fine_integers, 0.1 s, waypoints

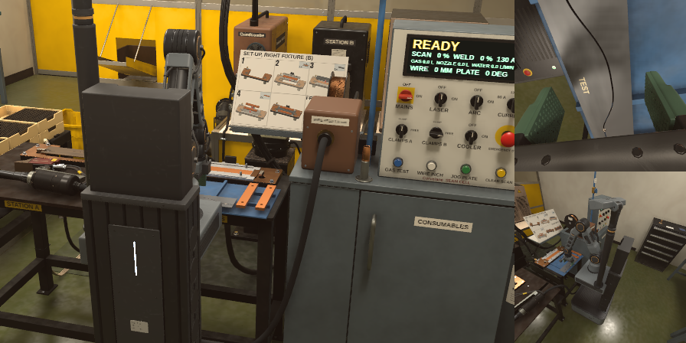R 368 35 60, 0 0 -100, 100 -2 0, 88. Base. Camera -1409 -529 870, 91 18 -37, 21 -98 2
36826,3504,6015,-22383,-22019,-42,8819,0,0,0

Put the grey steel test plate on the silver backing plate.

36813,2603,2906,-22481,-21923,16,8819,1,0,-1
